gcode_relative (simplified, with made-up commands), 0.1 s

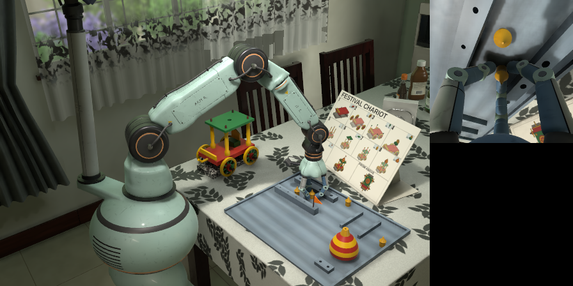R 404 -348 27, -1 0 -100, 95 -32 -1, 21, tips 0 -18 147, 16 9 147, -17 10 146. Base. Camera -853 -871 961, 71 53 -47, 57 -82 -6

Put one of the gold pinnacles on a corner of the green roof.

G91 G1 X0.0 Y0.0 Z0.0 A0.0 B0.0 C0.0 S12.9
M100 (thumb) 0.0 1.6 0.0
M100 (index) -1.7 -1.0 0.0
M100 (middle) 1.5 -0.8 0.0
